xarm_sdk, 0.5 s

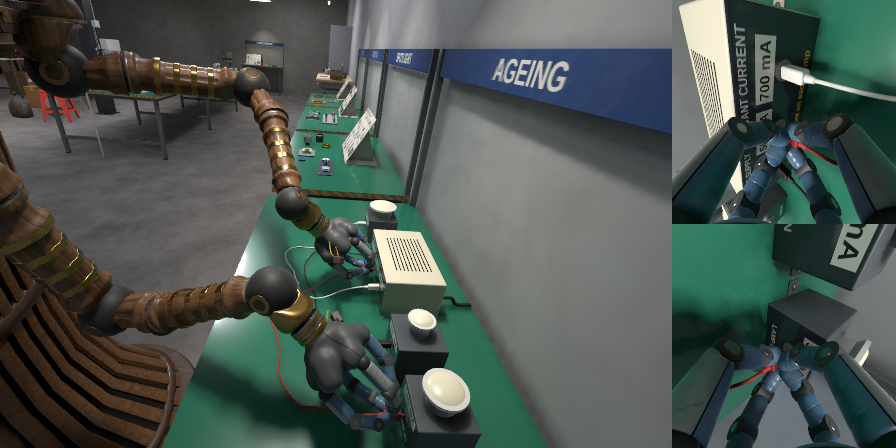R 691 -496 64, 64 -49 -60, 20 -64 74, 5, tips 0 -17 176, 6 -4 170, -2 8 171, -17 4 177. L 804 -108 65, 74 -10 -66, -56 -63 -53, 5, tips 0 17 176, 7 4 170, -3 -8 172, -18 -4 177. Camera 468 -770 586, 29 83 -48, 95 -29 8
right.set_servo_cartesian([691.5, -496.2, 63.8, 128.8, -17.9, 38.5])
right.set_gripper_position(24)
right.move_thumb(0.0, -17.3, 176.2)
right.move_index(6.0, -3.9, 170.3)
right.move_middle(-2.0, 7.8, 171.4)
right.move_ring(-17.1, 4.0, 176.7)
left.set_servo_cartesian([804.2, -108.1, 64.8, -141.5, -31.9, -64.4])
left.set_gripper_position(22)
left.move_thumb(0.0, 17.0, 176.5)
left.move_index(6.6, 3.7, 170.5)
left.move_middle(-2.5, -7.5, 171.6)
left.move_ring(-17.6, -3.8, 176.8)

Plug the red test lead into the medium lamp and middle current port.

right.set_servo_cartesian([702.9, -500.1, 62.4, 128.6, -18.0, 38.5])
right.set_gripper_position(0)
right.move_thumb(2.0, 6.8, 159.1)
right.move_index(-12.1, 0.1, 156.2)
right.move_middle(-0.2, -12.3, 155.3)
right.move_ring(10.9, -10.1, 156.7)
left.set_servo_cartesian([816.5, -110.9, 64.1, -141.5, -32.0, -64.5])
left.set_gripper_position(0)
left.move_thumb(1.0, -7.1, 160.3)
left.move_index(-11.6, -0.4, 156.4)
left.move_middle(0.3, 13.6, 155.6)
left.move_ring(11.3, 10.3, 156.7)
